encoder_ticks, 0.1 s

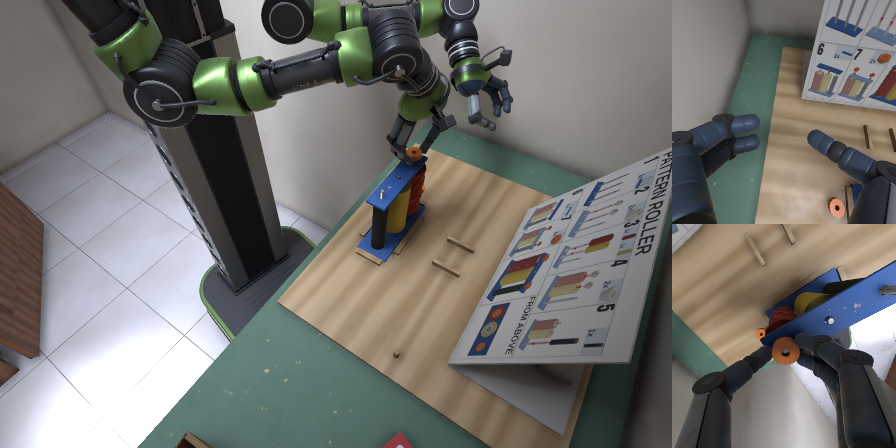R joints -49 14 89 18 -67 152, 404 205 188, 0 0 -100, -24 -97 0, 24, tips 0 -21 144, 12 20 146, -12 21 146. L joints 48 -12 105 57 -86 39, 456 418 172, 68 18 -71, 25 -97 0, 46, tips 0 32 129, 12 -31 131, -12 -31 131. Torso joints 834. Base. Camera 737 -282 687, -48 40 -78, 67 74 -4
1487,2207,3062,2254,1283,3776,24,0,-21,144,12,20,146,-12,21,146,2590,1913,3239,2694,1075,2494,46,0,32,129,12,-31,131,-12,-31,131,834,0,0,2048

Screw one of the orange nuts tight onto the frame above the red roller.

1522,2251,2999,2437,1133,3425,27,0,-21,144,12,22,146,-12,23,146,2590,1914,3238,2694,1075,2493,46,0,32,129,12,-32,131,-12,-31,131,834,0,0,2048
